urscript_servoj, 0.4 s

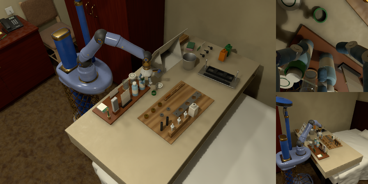R joints -12 32 18 94 -10 57 116, 497 215 1011, -2 0 -100, 13 -99 -1, 53, tips 0 -34 147, 30 17 147, -30 18 146. Torso joints 581. Base. Camera 1343 -759 2332, -47 48 -74, 75 66 -5
servoj([-0.2170, 0.5512, 0.3209, 1.6322, -0.1829, 1.0032, 2.0307])
rq_move(159)
set_thumb([0.000, -0.034, 0.147])
set_index([0.030, 0.017, 0.147])
set_middle([-0.030, 0.018, 0.146])
set_torso([0.581])
set_base([0.000, 0.000, 0.0000])

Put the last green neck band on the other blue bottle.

servoj([-0.2440, 0.7499, 0.3603, 1.4719, -0.2759, 0.9807, 1.7750])
set_thumb([0.000, -0.035, 0.147])
set_index([0.030, 0.017, 0.146])
set_base([0.000, 0.000, -0.0001])
